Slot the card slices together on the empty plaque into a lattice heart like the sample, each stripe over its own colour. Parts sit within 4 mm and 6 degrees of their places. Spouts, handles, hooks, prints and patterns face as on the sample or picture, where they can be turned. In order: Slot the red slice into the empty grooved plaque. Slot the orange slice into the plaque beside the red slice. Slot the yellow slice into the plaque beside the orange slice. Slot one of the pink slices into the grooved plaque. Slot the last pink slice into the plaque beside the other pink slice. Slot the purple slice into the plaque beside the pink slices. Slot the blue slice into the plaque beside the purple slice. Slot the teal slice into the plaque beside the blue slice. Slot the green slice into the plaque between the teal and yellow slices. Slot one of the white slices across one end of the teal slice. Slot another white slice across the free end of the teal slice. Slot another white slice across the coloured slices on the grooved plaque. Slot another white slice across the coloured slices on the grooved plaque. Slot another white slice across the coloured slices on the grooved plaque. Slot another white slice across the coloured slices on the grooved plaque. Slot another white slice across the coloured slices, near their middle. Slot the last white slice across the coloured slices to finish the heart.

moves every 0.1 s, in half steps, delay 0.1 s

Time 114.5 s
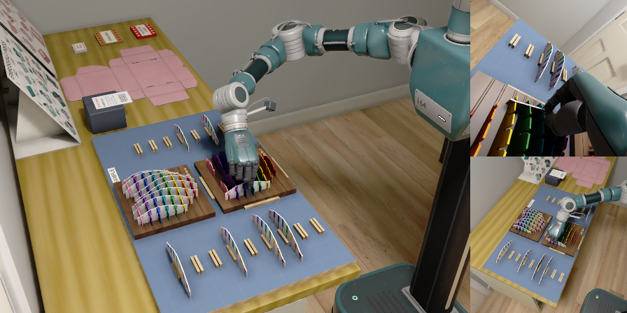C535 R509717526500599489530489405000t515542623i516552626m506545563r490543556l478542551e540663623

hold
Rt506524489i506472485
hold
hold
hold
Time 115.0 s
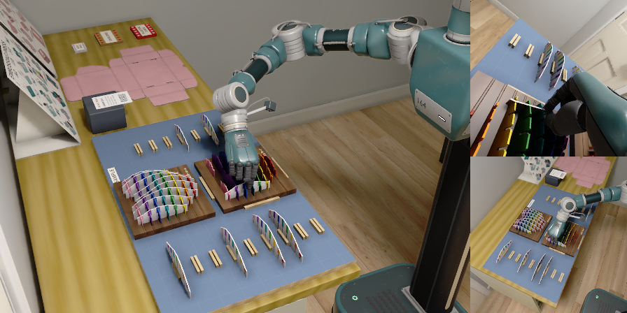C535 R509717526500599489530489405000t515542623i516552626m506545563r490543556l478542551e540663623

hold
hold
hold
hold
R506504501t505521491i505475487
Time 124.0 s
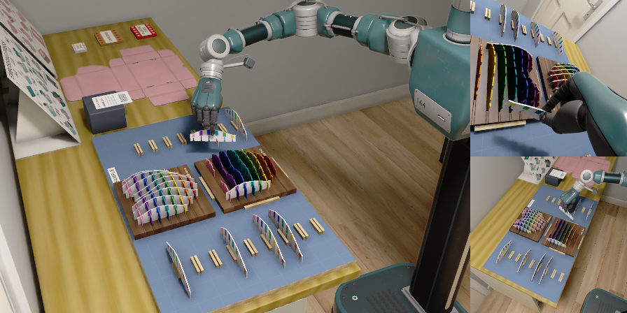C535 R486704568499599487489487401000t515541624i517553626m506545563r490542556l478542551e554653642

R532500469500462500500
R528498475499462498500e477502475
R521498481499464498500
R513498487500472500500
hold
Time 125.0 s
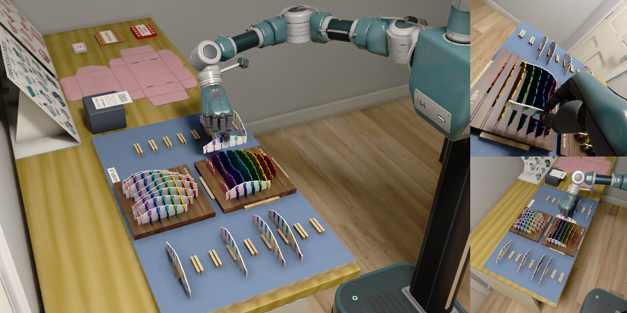C535 R493704560504599488529487405000t515541624i517553626m506545563r490542556l478542551e547655635

R503508500
R504508499
R504508499
R502508499
R502508499
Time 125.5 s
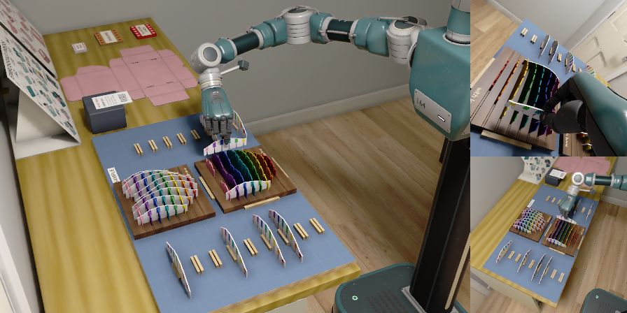C535 R493707561504599488530488405000t515541624i517553626m506545563r490542556l478542551e547656635

R502508499
R504508499
R504508499
R504508499
R502506499
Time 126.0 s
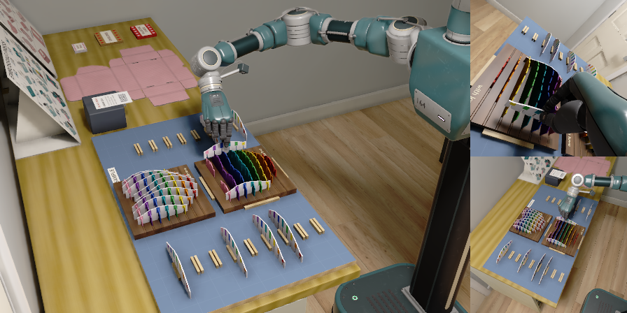C535 R493709561504599488530488405000t515541624i517553626m506545563r490542556l478542551e547657634

hold
hold
hold
hold
hold
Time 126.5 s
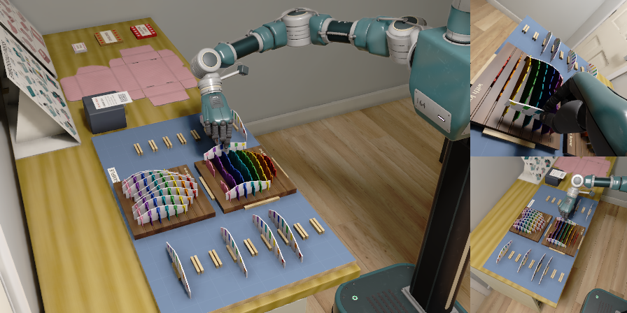C535 R493710561504599488530488405000t515541624i517553626m506545563r490542556l478542551e547657634

hold
Rt502509497r500501500
hold
R504500499497500503500
R504500499498500504500
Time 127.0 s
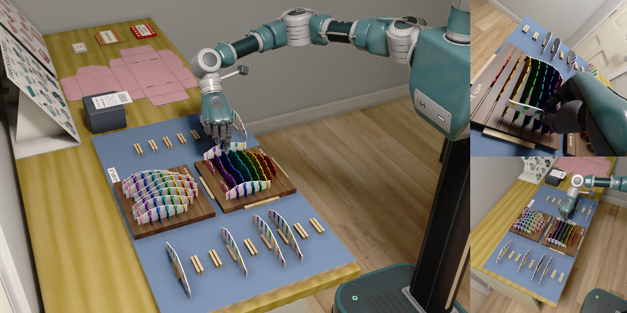C535 R493710561504599488530488405000t515541624i517553626m506545563r490543556l478542551e547657634

R503504500498500504500
R502506499
R502508499
R503508497
R504510499
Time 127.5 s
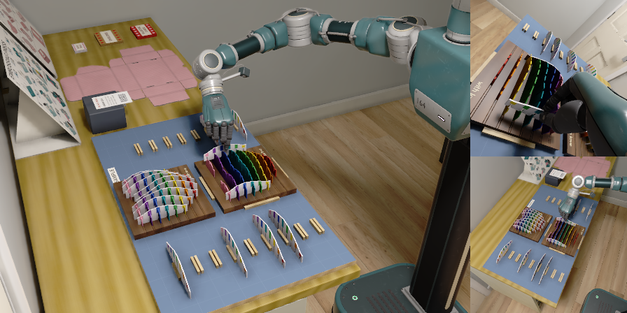C535 R493711561502599487530487406000t515541624i517553626m506545563r490543556l478542551e548657635

R503512500
R503512500
R502510499
R503512500
R503514500
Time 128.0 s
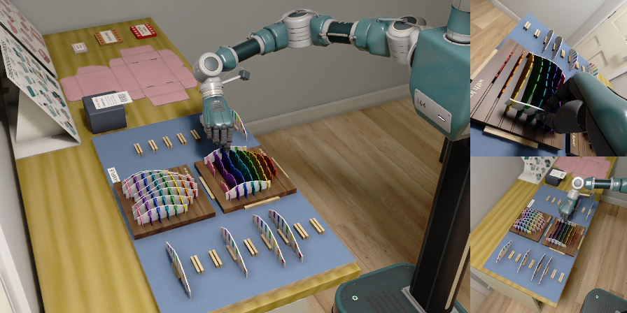C535 R493714560502599487530487406000t515542624i517554626m506545563r490543556l478542551e548658635

R504512499
R503510497
R502508499
R502498499
hold
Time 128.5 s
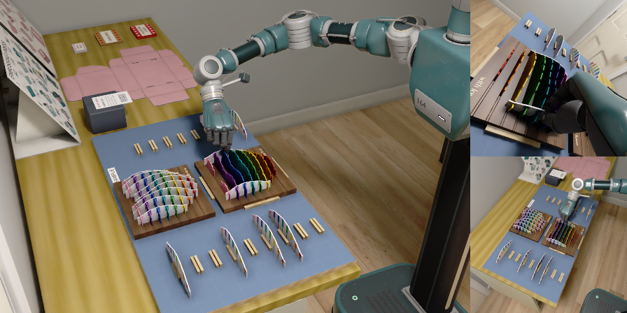C535 R493716561502599487530487406000t516542624i517553626m506545563r490543556l478542551e548659634

hold
hold
hold
hold
R506502501
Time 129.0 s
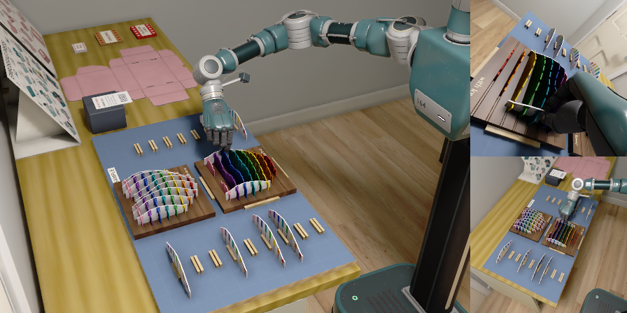C535 R493715561502599487530487406000t516542624i517554626m506545563r490543556l478542551e548659634

R508504501t502514495i502485495l500500501
R510506502t503520492i504480492
R507506502502500499500i504479491
R507508502
R506510501
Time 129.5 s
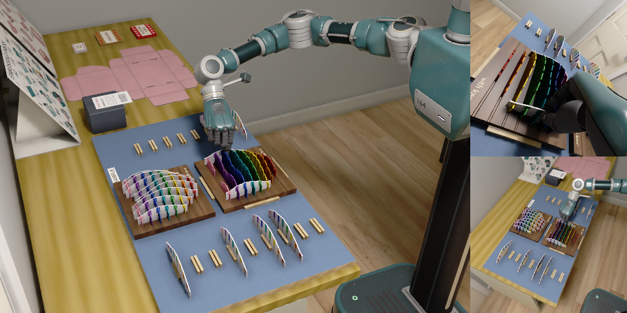C535 R494715561502599487530487406000t515542624i516553626m506545563r490543556l478542551e548659635

R503510500
R499508498
R499508498
hold
hold
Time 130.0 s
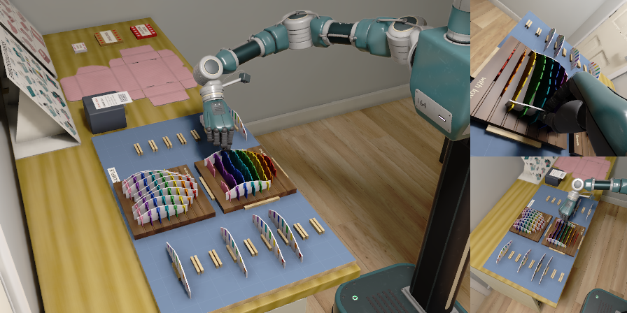C535 R494716561502599487530487405000t515542624i516553626m506545563r490543556l478542551e548659634

hold
hold
hold
hold
R503500500t503517493i503483492l500500499
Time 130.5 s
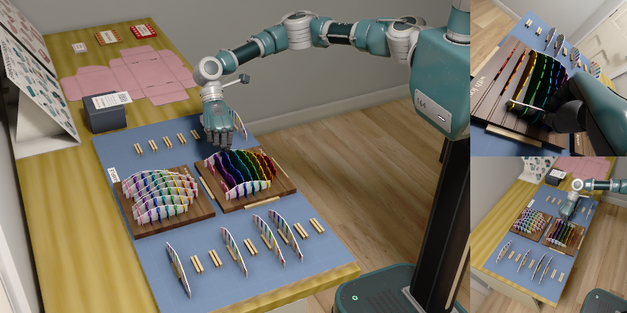C535 R493716561502599487530487405000t515542624i516553626m506545563r490543556l478542551e548659634

R503498500t503514495i503485494
Rt503513495i501486494
Rt501511496l501500500
Ri500488495
Rt502511496i501489496
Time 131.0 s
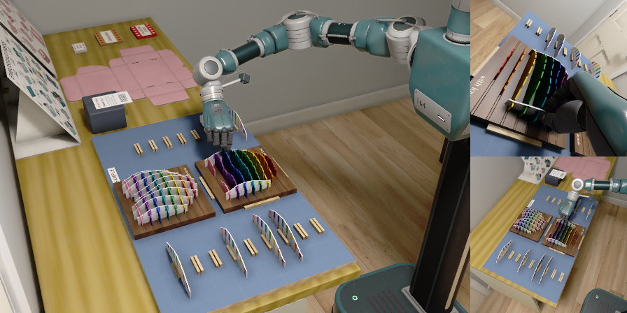C535 R494716561502599487530487405000t516541624i517553626m506545563r490543556l478542551e548659634

Rt502510496
Rt502510497
R503498497t501506498i501493498
R503496497t501501500i501499500
Rt501500500i500501500
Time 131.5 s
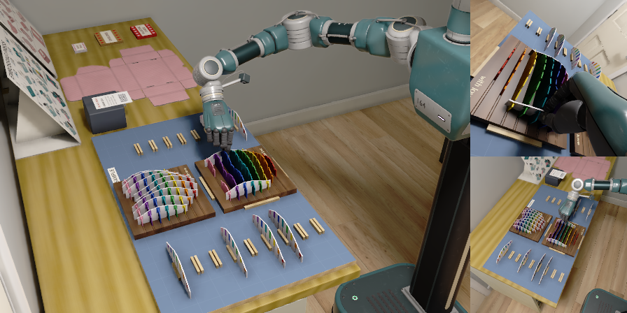C535 R494716561502599487530487405000t515541625i516553626m506545563r490543556l478542551e548659634

R502496499t500499500i500502500
Rt500498500
Rt500498500i500503500
R503498497t500495499i500504499m500499503r500499502l500499502
Rm500498504r500497504l500499503
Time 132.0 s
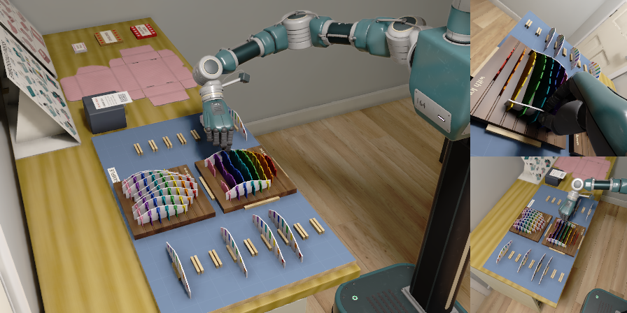C535 R493716561502599487530487405000t515538625i517556626m506545563r490543556l478542551e548659634

Ri499502500m500499508r500498506l501498506
R503498497r500499503l500500504
Rr500500502l500500502
Rm500500502r500500502l500500502
R503492500m500500502
